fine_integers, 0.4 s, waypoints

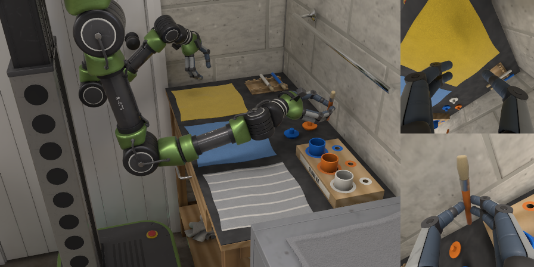R 702 -218 960, 98 -6 -19, -14 -88 -45, 7, tips 0 -12 145, 12 12 147, -12 12 146. L 428 252 919, 34 0 -94, 72 64 26, 54, tips 0 36 146, 12 -35 146, -12 -35 146. Base. Camera 90 -1339 1649, 17 83 -53, 97 -22 -5
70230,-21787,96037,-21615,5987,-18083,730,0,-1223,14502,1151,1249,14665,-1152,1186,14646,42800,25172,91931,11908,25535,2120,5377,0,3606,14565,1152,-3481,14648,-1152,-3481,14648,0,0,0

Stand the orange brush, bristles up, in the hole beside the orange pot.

71874,-34309,92990,-25812,1967,-19172,0,0,-217,14116,1151,308,14309,-1151,389,14306,42807,25165,91929,11910,25543,2119,5378,0,3646,14490,1151,-3518,14629,-1151,-3518,14629,-3,0,0
